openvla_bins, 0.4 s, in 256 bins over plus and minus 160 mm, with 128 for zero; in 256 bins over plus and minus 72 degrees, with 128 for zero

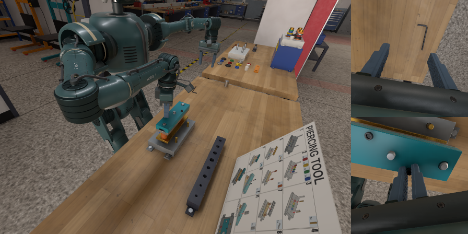R -37 -15 695, -5 79 61, -3 61 -79, 8. L 182 -314 995, -6 79 61, -88 -33 33, 65. Base. Camera 549, 6 -79 -61

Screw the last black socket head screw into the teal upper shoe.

128 129 127 124 192 177 0 128 128 128 128 128 128 150 128 128 128
